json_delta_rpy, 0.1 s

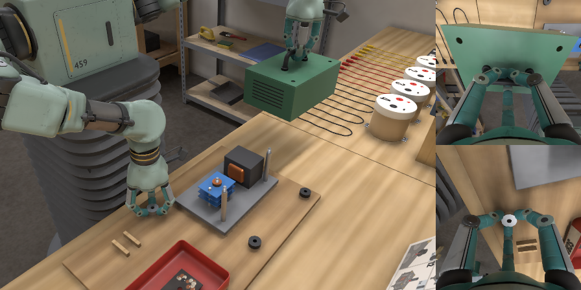R 405 -110 29, 0 0 -100, 75 -67 0, 21, tips 0 -17 146, 17 10 146, -16 9 146. L 501 316 295, 0 0 -100, 50 -86 0, 0, tips 0 4 146, 5 -5 146, -5 -4 147. Base. Camera 869 -458 632, -50 63 -60, 77 63 2

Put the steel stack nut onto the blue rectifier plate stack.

{"right": {"position": {"x": 1.1, "y": 0.1, "z": 4.9}, "rotation": {"roll": -0.1, "pitch": 0.1, "yaw": 0.5}, "grip": 0.04}, "left": {"grip": 0.34}}
